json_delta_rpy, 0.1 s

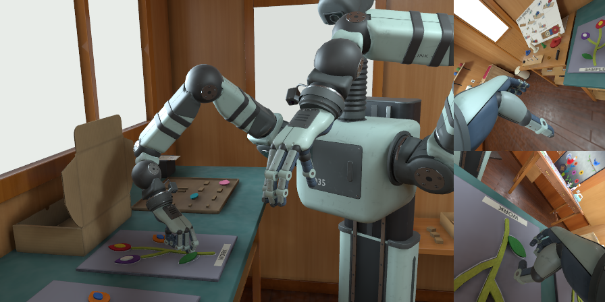R 414 -235 32, 0 -4 -100, -12 99 -4, 22, tips 13 15 90, 14 63 91, 5 37 62, -8 34 56. L 504 165 291, 0 0 -100, -100 0 0, 81, tips 13 10 103, 18 -89 104, 3 -89 105, -11 -90 102. Base. Camera 971 526 475, -67 -71 -21, -72 69 -3

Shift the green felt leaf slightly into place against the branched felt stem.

{}
